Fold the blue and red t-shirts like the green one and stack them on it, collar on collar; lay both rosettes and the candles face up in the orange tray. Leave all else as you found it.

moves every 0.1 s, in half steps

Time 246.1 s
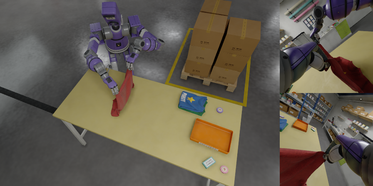C555 R438783452517597480562474426000t518546622i516559626m504550623r488550622e377765539 L461783515486596478549526583000t515458622i517442625m504445625r487449622e527782588

L504504498
hold
hold
hold
hold
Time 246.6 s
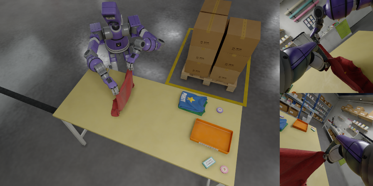C555 R438783452517597480561474426000t518546622i516559626m504550623r488550622e377765539 L461783515486596477549526583000t515458622i517442625m504445625r487449622e527782589

hold
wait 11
R500500502 L498500500 B501501500
R498500502 L496500502
R496500502 L496500502 B501502500
R494500502 L494500502 B502503500
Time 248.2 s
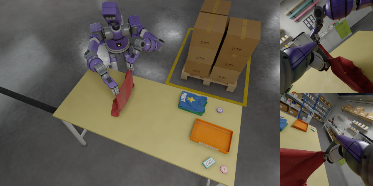C555 R438783452517597480562474426000t518546622i516559626m504550623r488550622e377766539 L461783515486596477549526583000t515458622i517442625m504445625r487449622e527782588

R492500504 L492498504 B502503499
R492500504 L492500504 B503504499
R490500503 L490500503 B503505500
R490498503 L490500505 B504505500
R490500505 L490500505 B504505500
